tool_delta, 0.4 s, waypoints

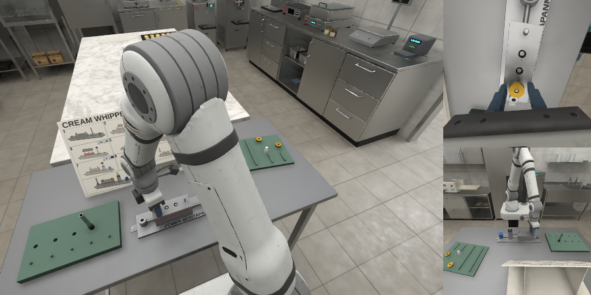R -219 633 382, 0 100 0, 57 0 -82, 39. Base. Camera 715, 0 68 73, 100 0 0

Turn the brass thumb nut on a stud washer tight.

R500500499500500396500 B500500500
